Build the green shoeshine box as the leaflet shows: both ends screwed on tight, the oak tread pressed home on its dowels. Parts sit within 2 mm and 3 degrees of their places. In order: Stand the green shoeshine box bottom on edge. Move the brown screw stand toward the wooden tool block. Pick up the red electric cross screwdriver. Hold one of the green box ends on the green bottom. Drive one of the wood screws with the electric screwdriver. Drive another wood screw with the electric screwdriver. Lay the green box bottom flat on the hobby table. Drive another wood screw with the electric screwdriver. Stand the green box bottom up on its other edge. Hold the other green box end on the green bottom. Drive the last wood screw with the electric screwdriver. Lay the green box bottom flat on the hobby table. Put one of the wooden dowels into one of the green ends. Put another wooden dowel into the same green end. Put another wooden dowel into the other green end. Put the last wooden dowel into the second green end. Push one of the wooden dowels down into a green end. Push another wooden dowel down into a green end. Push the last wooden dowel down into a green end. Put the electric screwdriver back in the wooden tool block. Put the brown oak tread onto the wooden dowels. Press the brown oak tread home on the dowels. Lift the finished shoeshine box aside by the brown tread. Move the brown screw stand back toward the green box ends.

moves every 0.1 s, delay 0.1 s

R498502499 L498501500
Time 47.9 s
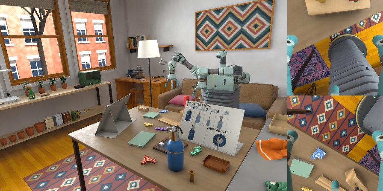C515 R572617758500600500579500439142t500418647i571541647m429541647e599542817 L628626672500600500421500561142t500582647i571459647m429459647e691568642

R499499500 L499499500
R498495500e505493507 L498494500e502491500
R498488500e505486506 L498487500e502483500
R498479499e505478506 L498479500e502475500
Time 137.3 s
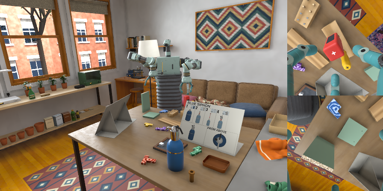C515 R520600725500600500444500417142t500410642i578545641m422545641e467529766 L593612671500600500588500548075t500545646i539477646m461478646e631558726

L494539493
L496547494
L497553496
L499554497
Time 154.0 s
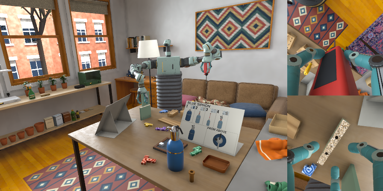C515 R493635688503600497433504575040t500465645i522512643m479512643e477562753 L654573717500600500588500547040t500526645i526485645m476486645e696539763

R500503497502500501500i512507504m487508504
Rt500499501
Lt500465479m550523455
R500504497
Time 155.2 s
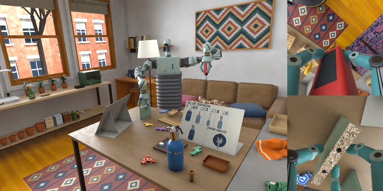C515 R493653688501600501434500575042t500469645i525514645m475514645e484575751 L653573717500600500588500547040t500526645i526485645m476486645e696539763

R498536496
R497534496
R498527495
R498519495
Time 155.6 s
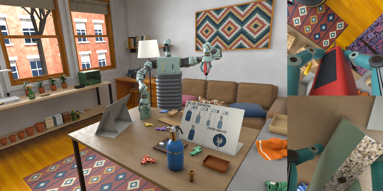C515 R493664688500600500434500575050t500467647i528516647m471516647e489582751 L653573717500600500588501547040t500526645i526485645m476486645e696539763

R498511495
hold
hold
Rt500503500i496498500m504498500
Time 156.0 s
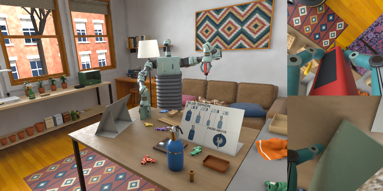C515 R493667688500600500434500575050t500467647i529516647m471516647e490584751 L653573717500600500588501547040t500526645i526485645m476486645e696539763

Rt500505500i495497500m505497500
Rt500505500i495497500m505497500
Rt500505500i495497500m505497500
Rt500505500i495497500m505497500
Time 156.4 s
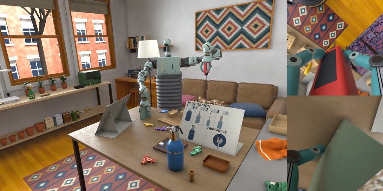C515 R493667688500600500434500575039t500472647i524514647m476513647e490584751 L653573717500600500588501547040t500526645i526485645m476486645e696539763

Rt500505500i495497500m505497500
Rt500505500i495497500m506497500
Rt500500499i495497500m506497500
Rt500499500i495497500m506497500
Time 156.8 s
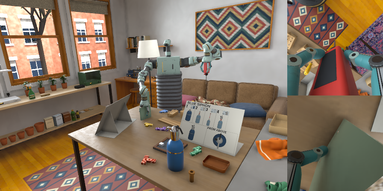C515 R493667688500600500434500575027t500478647i518511647m482510647e490584751 L653573717500600500588501547040t500526645i526485645m476486645e696539763

Ri495497499m501500499
Ri495497499
Ri495497500 Lt500466480i449524452m550522455
hold
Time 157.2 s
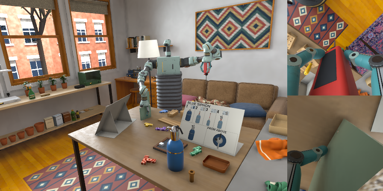C515 R493667688500600500434500575023t500475647i513508647m484509646e490584751 L653573717500600500588501547040t500526645i526485645m476486645e696539763

Ri495497500
Ri494496499
Ri494496499
Rt500502499i498497498m500499500
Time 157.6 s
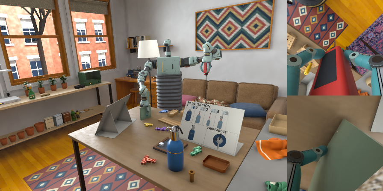C515 R493667688500600500434500575021t500475647i509506648m484510646e490584751 L653573717500600500588501547040t500526645i526485645m476486645e696539763

Rt500508497i492493494m508495496
Rt500515494i484489489m516491492
Rt500519492i480486485m520489488
Rt500518492m513491492
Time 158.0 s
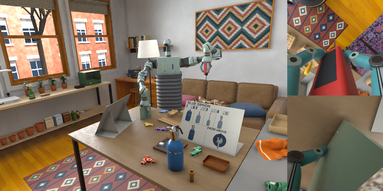C515 R493667688500600500434500575010t500477646i504506645m492506643e490584751 L653573717500600500588501547040t500526645i526485645m476486645e696539763

Rt500519491i485485487m513491491
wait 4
R498502495t500518492i486484488
R498501495
hold
hold
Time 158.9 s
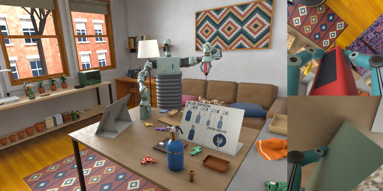C515 R493667688500600500434500575010t500477646i504506646m492506643e490584751 L653573717500600500588501547040t500526645i526485645m476486645e696539763

Ri487483488
hold
hold
R498496496t500523488i482480483m517489487 L495505494500506500500
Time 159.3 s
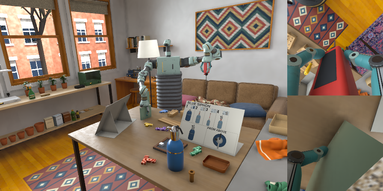C515 R493667688500600500434500575010t500477646i504505646m493505643e490584751 L653573717500600500588501547040t500526645i526485645m476486645e696539763

R498487496500500499500t500535477i469474465m529481471 L491511488500514500500
R501474500499499496500t500542468i463471450m535478458 L485519480500525500500
R505463504497497491500m535478458 L481525474500533500500
R510454512493494481500i463471449 L479529470500538500500
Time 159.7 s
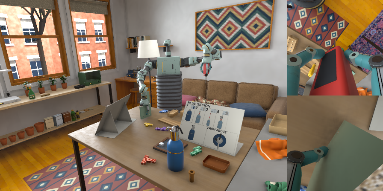C515 R494661689502600499434502575008t500478646i504505645m494506642e483578753 L651577713499600500595501531040t500526645i526485645m476486645e693540759

R516449519488491472500t499541470 L478530468500540500500
R521445525485489466500 L477530468499541500500
R523444527482488464500 L477531469499541500500t501466481
R524443528480488464500 L478531469499541500500
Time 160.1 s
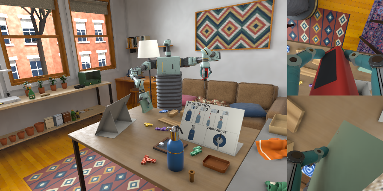C515 R499647694526596490431525568008t500479645i504506645m494506642e465572762 L645586704499600500600501492040t500526645i526485645m476486645e688542753

R525444527479489464500 L479532468500541500500
R525444527477490464500 L478531467500541500500
R525445527476491464500 L478531467500541500500
R524446527475492465500 L478531468499541500500
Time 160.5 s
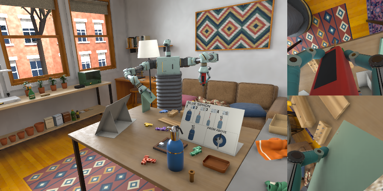C515 R509628703563574477442565549008t500479645i504506645m494506642e447576779 L638596694499600501585501447040t500526645i526485645m476486645e680546746

R524446526475493465500t499541470i464470450 L478531468499541500500
R525447526474495465500 L478531468499541500500
R525449525474496466500 L479531468499540500500
R521456522478498471500 L482527472499534500500
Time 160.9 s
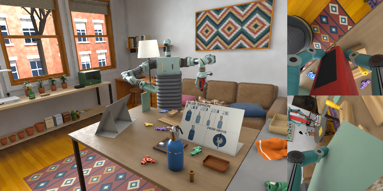C515 R519606714590530468475595520008t500479645i504506645m495506642e441589797 L631608682500600501547501412040t500526645i526485645m476486645e667550737

R516466516482499477500 L486521478499527500500
R509479509489500486500 L491512486500517500500
L495506492
hold
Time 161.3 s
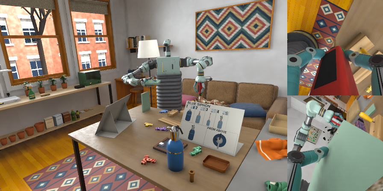C515 R524594719594501466499600501008t500479645i504506645m495506642e442597802 L626614676500600500519501402040t500526645i526485645m476486645e661553733

Rt499541469i464469450
R500502499
hold
Lt501467481i449523452 B499497496
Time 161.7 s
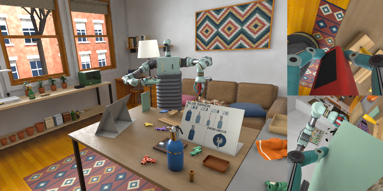C515 R524594720594500466500600501008t500479645i504506645m495506642e442597802 L626614676500600500518500402040t500526645i526485645m476486645e660553733

Rt499541469i465469451 L500500498 B495490483
B489479465
B484469449
L492496502499500499500 B480463439
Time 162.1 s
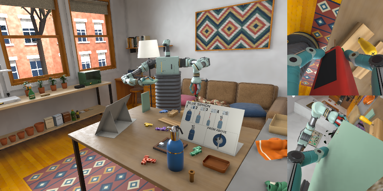C515 R508594729591500458500600501008t500479645i504506645m495506642e432597819 L606615676499600501509501400040t500526645i526485645m476486645e644553731

L495498500 B478460435
B478461437
B482467445
Rt499541469i465468452 L504502496 B487476458
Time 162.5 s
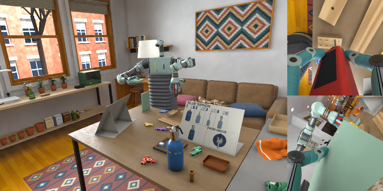C515 R477594753583499444501600500008t500479645i504506645m495506642e420597848 L565614685500600500493500400040t500526645i526485645m476486645e618553731

B492486476
hold
hold
hold
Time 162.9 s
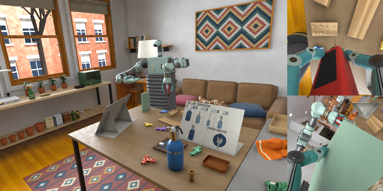C515 R469594761579500439500600501008t500479645i504505645m495506642e416598864 L552614688500600500487500401040t500526645i526485645m476486645e603553732

Rt499541469 Lt501467482m551522454
Rt499541469i466468453
Rt499541469
Rt499541469
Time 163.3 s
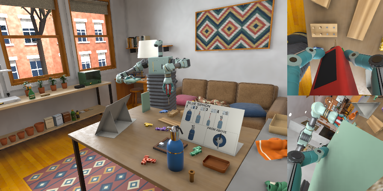C515 R469594761579500439501600501008t500479645i504505645m495506642e416597865 L552614688500600500487500401040t500526645i526485645m476486645e603553732

Rt499541469
Rt499541469
Rt499541469i466467453
Rt499541469
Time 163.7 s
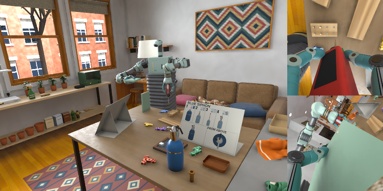C515 R469594761579500439501600501008t500479645i504505645m495506642e416597865 L552614688500600500487500401040t500526645i526485645m476486645e603553732

Rt499541469
Rt499541469
R500506498t499541469 L499503498
R503515496t498541469i467467454 L500507498
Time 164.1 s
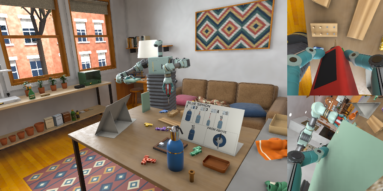C515 R469594761579500439501600500008t500479645i504505645m495506642e416598865 L552614688500600500487500401040t500526645i526485645m476486645e603553732

R506528494t498541469 L500513498
R509541492t498541469 L500518498
R510550491t498541468 L500522497
R512554491t498541468 L500525497
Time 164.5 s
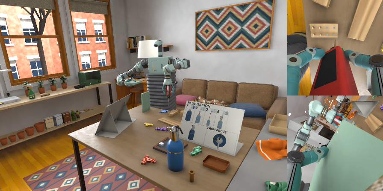C515 R472605759579500439501600500008t500479645i504505645m495506642e419604863 L553619688500600500487500401040t500526645i526485645m476486645e603556732

R511551492500500501500t498541468 L500524498
R509544493t498541469 L499520498
R506531495t498541469 L500514498
Rt500540471i459474445
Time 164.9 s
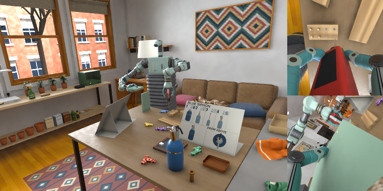C515 R475619757579500439500600500008t500479645i504505645m495506642e425612861 L553626688500600500487500401040t500526645i526485645m476486645e603560732

R501508498 Lt501468483i449523453m551521454
hold
hold
L499501498
hold
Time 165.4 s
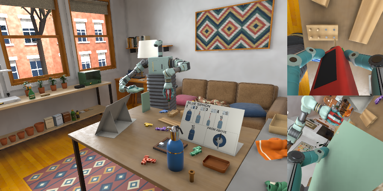C515 R476621757579500439500600500008t500479645i503506645m495506642e425613860 L553627688500600500487500401040t500526645i526485645m476486645e603560732

hold
L499501498
L499502497
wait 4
L500506500
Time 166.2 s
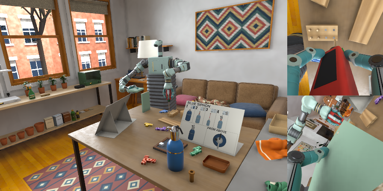C515 R476621757579500439500600500008t500479645i503506645m495506642e425613860 L553627688500600500487500401040t500526645i526485645m476486645e603561732

Ri461472445 L501512502500501501500
L501515502
L501514500
R500501498 L500510499500500500500
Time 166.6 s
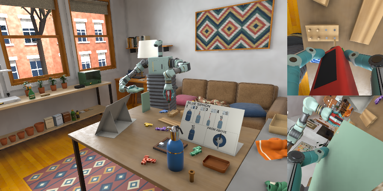C515 R476621757579500439500600500008t500479645i504506645m495506642e425613860 L553631689499600500486500401040t500526645i526485645m476486645e604563732

hold
hold
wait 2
L499502498t501468483i449522453m550521455
L499504498
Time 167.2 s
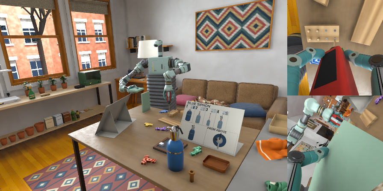C515 R476621757579500439500600500008t500479645i504506645m495506642e425613860 L553632689499600500486500401040t500526645i526485645m476486645e604564732

L499506498
L499507498
L500507498
R499502499 L500508498
